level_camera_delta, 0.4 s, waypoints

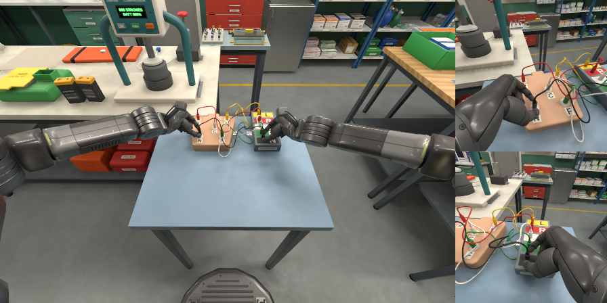R 137 492 494, -54 83 15, 21 -4 98, 9, tips 15 30 124, 15 65 125, 7 43 70, -10 40 64, -22 39 57. L -111 490 514, 56 82 10, 12 4 -99, 9, tips 15 -30 125, 16 -64 125, 7 -43 71, -10 -41 63, -21 -39 57. Base. Head 0 49. Camera 559, 0 76 65, 100 0 0

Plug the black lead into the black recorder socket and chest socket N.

R498496502500500500499t500500500i500500500m500500504r500500502l500501502 L502494500499500501500t500500500i500500500m499500502r500500502l500500502 B500500500 E499500
